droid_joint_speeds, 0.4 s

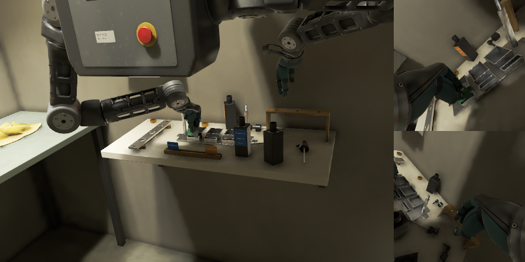R joints 80 79 -105 135 39 -49 55, 414 -239 207, -1 -1 -100, 94 34 -1, 18, tips 15 30 125, 24 63 125, 6 63 125, -10 40 66. L joints -3 25 -49 117 -27 -74 53, 391 99 57, 15 16 -98, -99 4 -14, 0, tips 14 -40 124, 22 -54 125, 6 -52 126, -11 -43 56. Torso joints 623. Base. Camera -694 -448 545, 83 41 -38, 40 -91 -10

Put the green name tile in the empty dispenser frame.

[0.00, 0.00, 0.00, 0.00, 0.00, 0.00, 0.00, 0.81, 0.000, 0.000, 0.000, 0.000, 0.000, 0.000, 0.000, 0.000, 0.000, 0.000, 0.000, 0.000, 0.02, -0.03, -0.01, -0.03, -0.01, 0.00, -0.01, 1.00, 0.002, 0.000, 0.000, -0.003, 0.004, -0.002, 0.000, 0.000, 0.000, 0.000, 0.000, 0.000, 0.000, 0.000, 0.000, 0.000]
